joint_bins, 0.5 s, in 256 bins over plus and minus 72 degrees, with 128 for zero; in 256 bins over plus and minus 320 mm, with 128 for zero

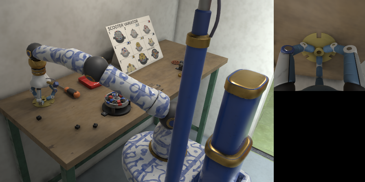R joints -34 59 -38 47 33 83 -69, 642 214 3, 0 1 -100, 23 97 1, 26, tips 0 -23 133, 18 10 133, -17 10 133. Torso joints 413. Base. Camera -329 700 667, 55 -67 -50, -75 -66 6

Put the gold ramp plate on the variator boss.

128 128 128 128 128 128 128 15 128 130 126 125 127 126 131 127 126 128 128 128 128
